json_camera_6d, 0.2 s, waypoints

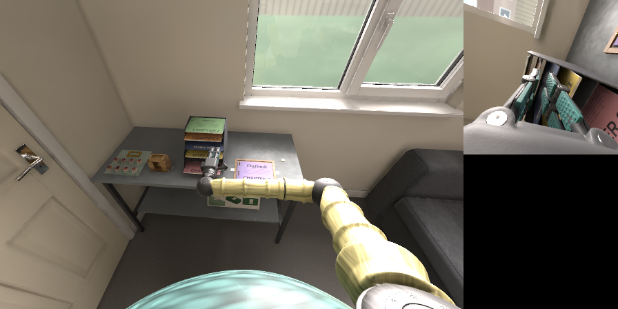R -88 -15 952, 10 -67 73, 0 74 68, 16. Base. Head -11 43. Camera 809, 0 -73 -68
{"arm": {"position": [-0.088, -0.015, 0.952], "rotation": [0.995, 0.063, -0.072, 0.002, 0.736, 0.677], "gripper": 0.016}, "base": [0.000, 0.000, 0.000], "head": [-0.194, 0.750]}

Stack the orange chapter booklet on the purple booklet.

{"arm": {"position": [-0.103, -0.042, 0.966], "rotation": [0.995, 0.069, -0.066, -0.007, 0.736, 0.677], "gripper": 0.016}, "base": [0.000, 0.000, 0.000], "head": [-0.193, 0.749]}
